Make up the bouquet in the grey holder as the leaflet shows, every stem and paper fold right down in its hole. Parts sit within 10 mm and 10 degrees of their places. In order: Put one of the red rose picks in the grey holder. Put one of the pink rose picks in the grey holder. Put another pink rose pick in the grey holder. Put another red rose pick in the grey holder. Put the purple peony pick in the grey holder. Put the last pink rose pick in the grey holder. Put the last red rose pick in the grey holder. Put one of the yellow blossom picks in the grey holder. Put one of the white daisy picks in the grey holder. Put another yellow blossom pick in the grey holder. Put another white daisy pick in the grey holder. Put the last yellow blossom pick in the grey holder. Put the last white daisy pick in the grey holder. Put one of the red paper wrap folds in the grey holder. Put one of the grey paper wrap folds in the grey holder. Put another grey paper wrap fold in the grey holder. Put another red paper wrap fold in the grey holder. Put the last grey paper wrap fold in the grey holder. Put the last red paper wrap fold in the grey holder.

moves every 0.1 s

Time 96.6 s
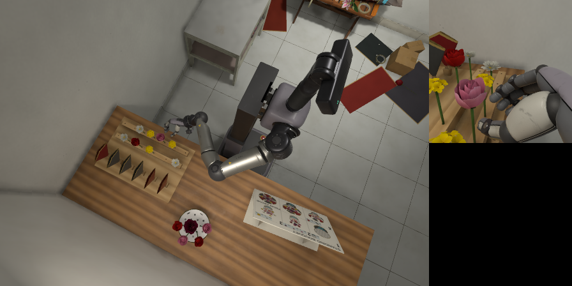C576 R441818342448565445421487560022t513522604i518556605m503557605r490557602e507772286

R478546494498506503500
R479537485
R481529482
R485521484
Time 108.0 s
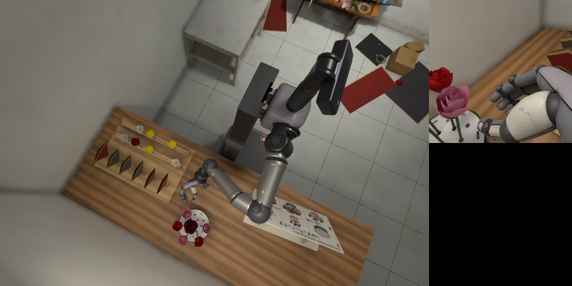C576 R472799255499553415401514510023t512522605i518557605m504557605r489557602e544745244

Re494486504
Re493485505
Re492485506
Re494485505
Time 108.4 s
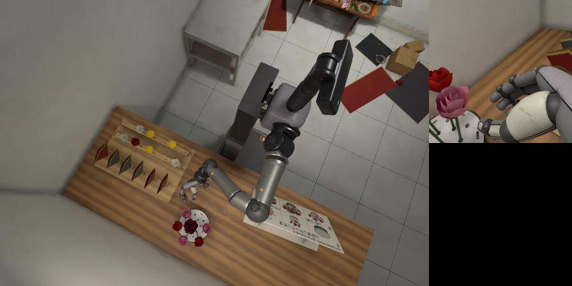C576 R472799255499553415401514510023t512522605i518557605m504557605r489557602e542740246

Re493484506
Re493483507
hold
hold
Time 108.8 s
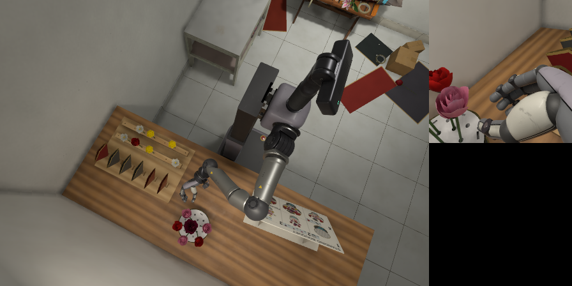C576 R472799255499553415401514510023t512522605i518557605m504557605r489557602e540735248

R501499501
hold
hold
hold
B498500500
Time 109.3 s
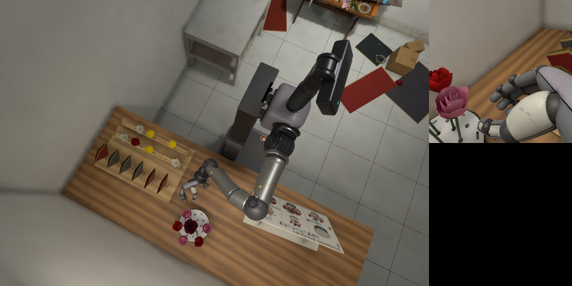C576 R472799255498553415401514510023t512522605i518557605m504557605r489557602e540735248

B491500500
B480500500
B468500501
B457500501
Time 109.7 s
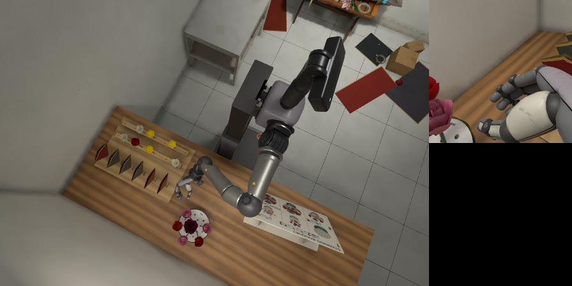C576 R464799259498553415401513510023t512522605i518557605m504557605r489557602e533735251

B448500501
B442501500
B438501500
B435500501
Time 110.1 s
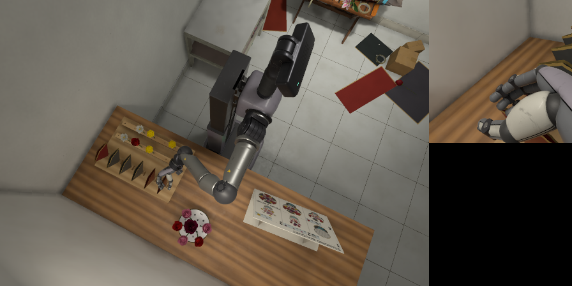C576 R440799271499553415401514510023t512522605i518557605m504557605r489557602e511735263

B434500501
B436501501
B441501501
B447500501
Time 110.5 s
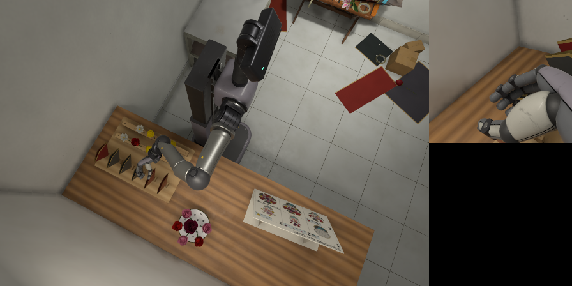C576 R416799284499553415401514510023t512522605i518557605m504557605r489557602e487735275

B456500500
B466500500
B477500500
B488500500
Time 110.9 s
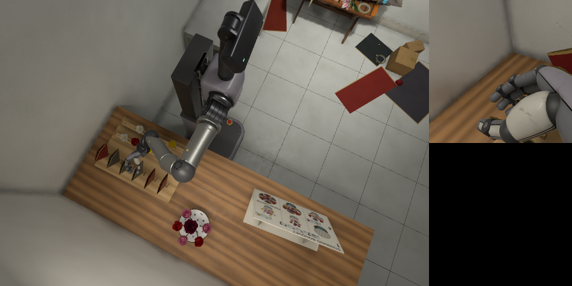C576 R404799289499553415401514510023t512522605i518557605m504557605r489557602e474734282

hold
hold
hold
hold
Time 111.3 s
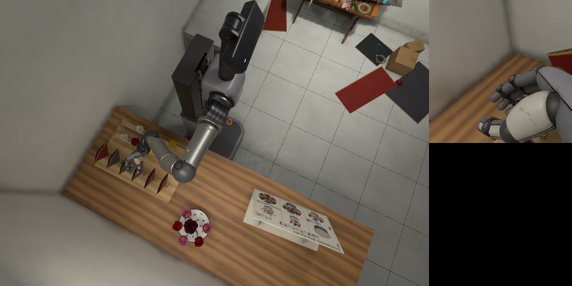C576 R405799289499553415401514510023t512522605i518557605m504557605r489557602e473735282

hold
hold
hold
R501491506501503500500
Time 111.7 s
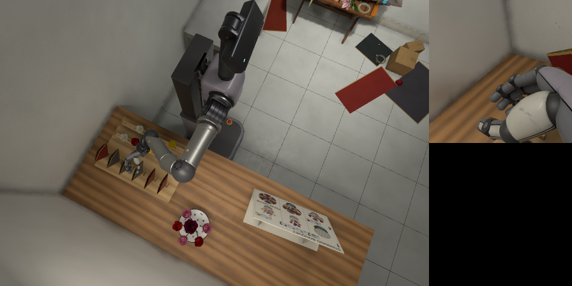C576 R404799289499553415401514510023t512522605i518557605m504557605r489557602e473735282

R500484512503507499500e511494497
R500480521505511499500e516493495
R502481526506515499500e519493494
R505489529508518499500
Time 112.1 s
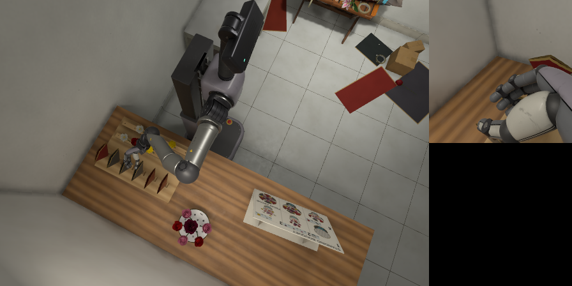C576 R404794296489558419404514523023t512522605i518557605m504557605r489557602e476733281

R507498529509520499500
R508506528510522498500
R508510525510523498500
R508513522511523499500
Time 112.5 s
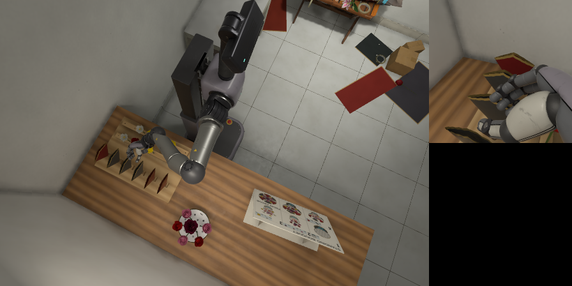C576 R405796304472566430412512546023t512522605i518557605m504557605r489557602e482728280

R509514519511523499500
R509515518511523499500
R510515517510523499500
R510515517510523499500
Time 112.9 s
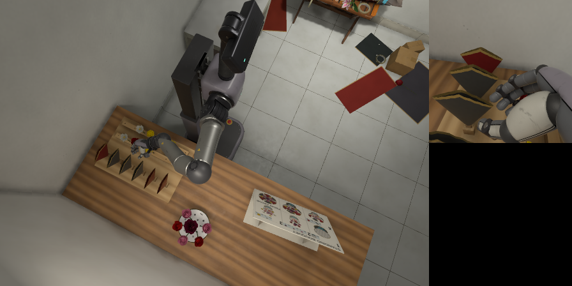C576 R407801310457573447426506567023t512522605i518557605m504557605r489557602e488725280

R510515516510523500500
R511517517510523500500
R511518518510524500500
R511519521509524501500
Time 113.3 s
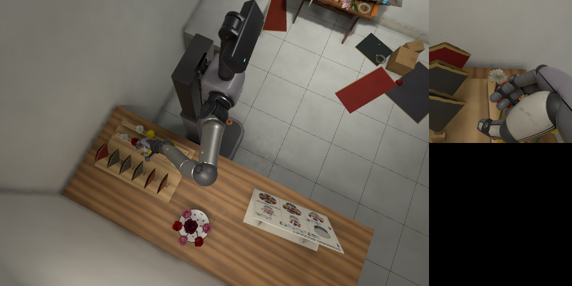C576 R409807316446578468446497584023t512522605i518557605m504557605r489557602e493727278

R510521525509524501500
R507524530508523501500
R502527533507521501500
R495529527506517500500
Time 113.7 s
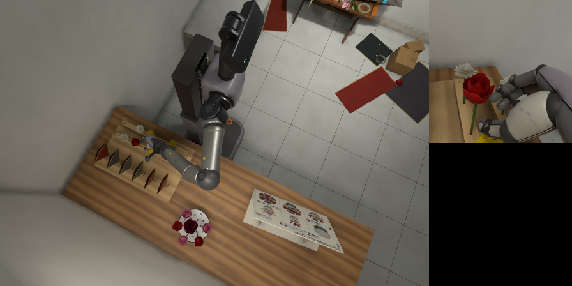C576 R411814326440579488468489594023t512522605i518557605m504557605r489557602e496739275

R488530519504512500500
R481531510502507500500
R478530504
R478526501
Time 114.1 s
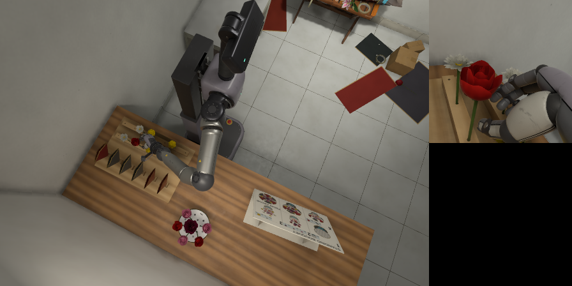C576 R405824329439579495475486596023t512522605i518557605m504557605r489557602e490751275

R482521500
R487515500
R491511500
R495506500
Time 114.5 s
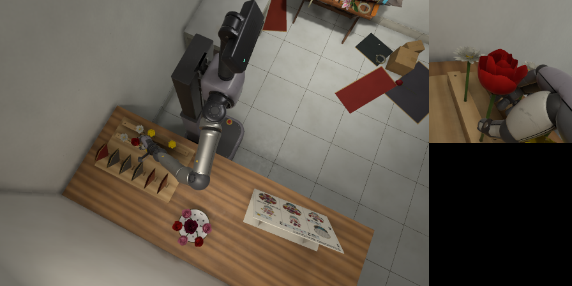C576 R400830329439579496475486596023t512522605i518557605m504557605r489557602e486757276

hold
hold
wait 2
Rt500505500i500496500m500497500r500495500
Rt500506500i500495500m500496500
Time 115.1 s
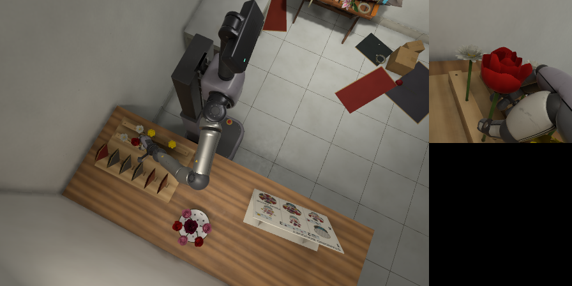C576 R400830329439579495475487596022t513522605i518556605m504556605r489556602e486758276

Rt500506500i500495500m500496500r500494500
Rt500506500i500495500m500496500r500494500
Rt500505500i500495500m500496500r500494500
Rt500505500i500495500m500496501r500494500
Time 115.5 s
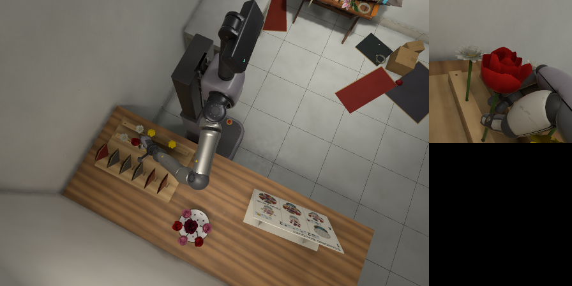C576 R400830329439579495475486596009t513530605i518550606m504551605r489548602e486758276

Rt500506500i500494500m500496501r500494500
Rt500506500i500494500m500495500
Ri500494500m500494500
R501495501t500504499i499497499m500499499r500496500
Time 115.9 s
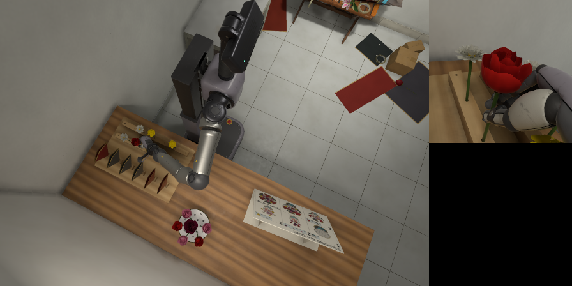C576 R400830329439579495475487596000t513533606i518546607m504546606r489543603e486758276

R501490501t501508497i499495498m500499499
R501483501t501512496i499495498
R501476501t501510497i500498499
R501466501t500508497i500499499
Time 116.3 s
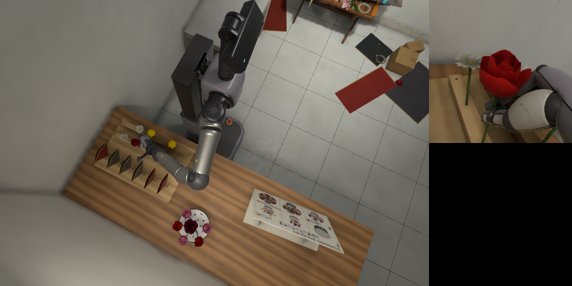C576 R400826329439579495475487596000t513532606i518544606m504545605r489540603e486754276

R501457501t500509497i500499499
R501451501t500511497i500498499
R501448502t501511496i500499499
R500446502t501510497i500500499
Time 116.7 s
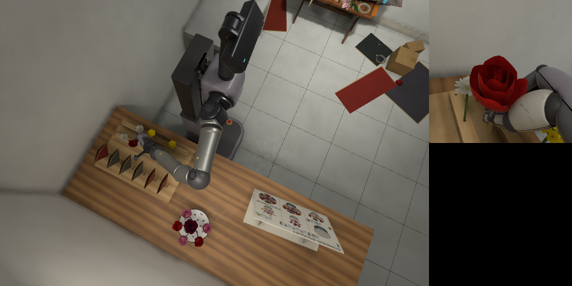C576 R400812329439579495475486596000t512533605i518543606m504546605r489540603e487741276

R500446502t502509497i500500499m500498499
R501446502i500500499
R501448503
R502458503
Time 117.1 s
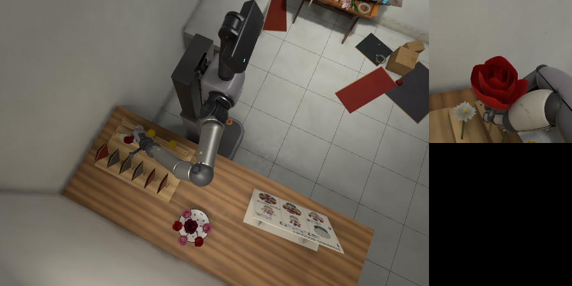C576 R400796329439579495475487596000t512533605i518543606m504546605r489540603e490728279

R501470502
R501482501
hold
hold
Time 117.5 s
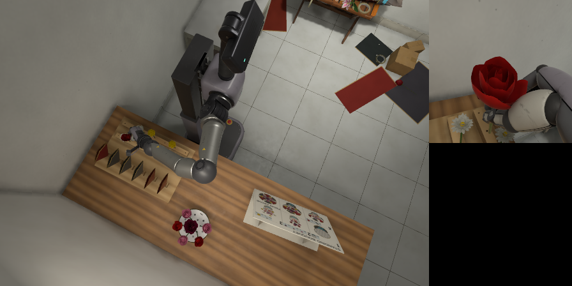C576 R400788329439579495475487596000t512533605i518543606m504546605r489540603e493723280

hold
hold
B501500500
B506500500
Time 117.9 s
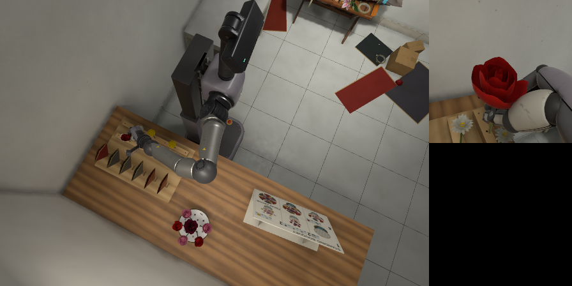C576 R400788329439579495475487596000t512533605i518543606m504546605r489540603e493722280

B516500500
B529500500
B540500500
B549500500
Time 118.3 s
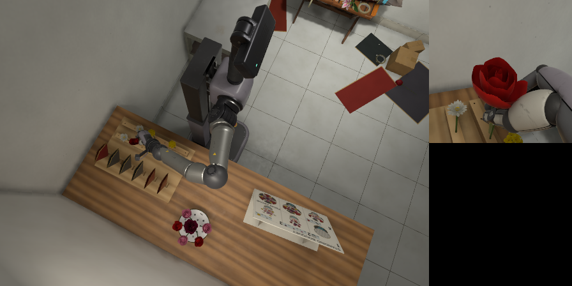C576 R412788323439579495475487596000t512533605i518543606m504546605r489540603e503723275

B557500500
B562501500
B565501500
B565500500
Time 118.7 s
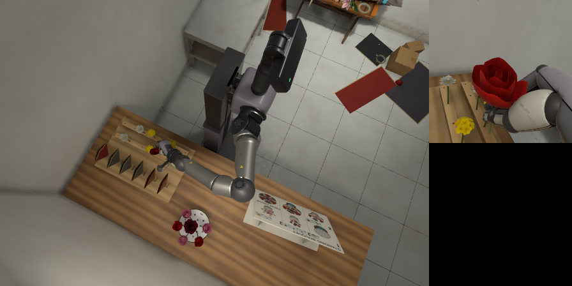C576 R437788311439579495475487596000t512533605i518543606m504546605r489540603e527723264

B564500500
B560500500
B554500500
B546500500
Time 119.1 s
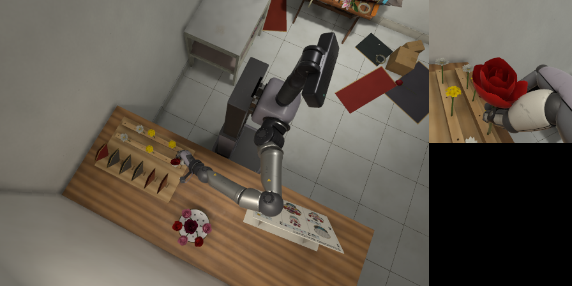C576 R460788300439579496475486596000t512534605i518543606m504546605r489540603e550723252

B537500500
B526500500
B514500500
hold
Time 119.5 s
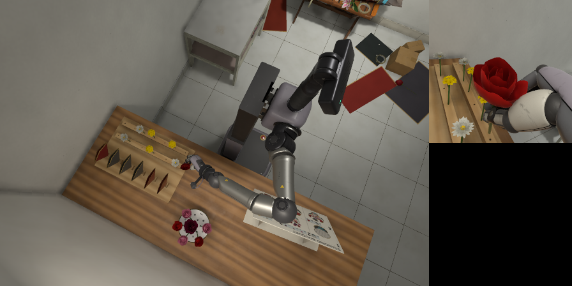C576 R469788295439579496475486596000t512534605i518543606m504546605r489540603e561723247

hold
hold
hold
hold
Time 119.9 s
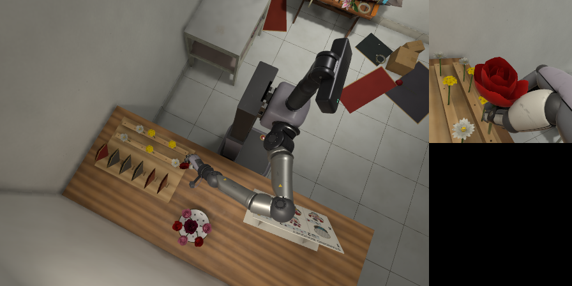C576 R467788296439579495475487596000t512534605i518543606m504546605r489540603e560723247

hold
hold
hold
R503500491
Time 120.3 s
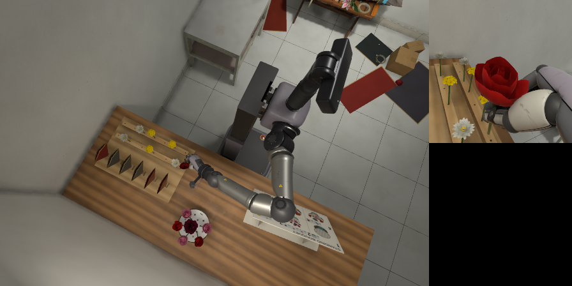C576 R468788296439579495475487596000t512534605i518543606m504546605r489540603e560723247

R505501480
R508502469500498503500
R511503462500495506500
R513504461500491511500
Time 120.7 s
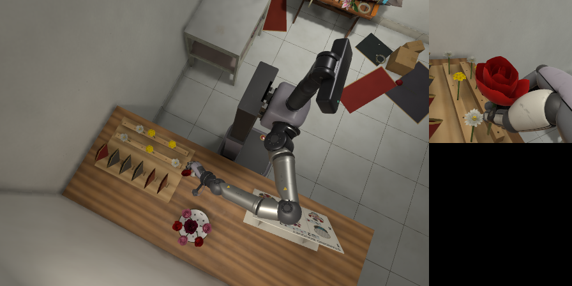C576 R470789286436577494473486595000t512534605i518543606m504546605r489540603e567727245

R514506462500487515500
R514506467500484517500
R513506472501483517500i500499499m500497498
R511506476501482516500
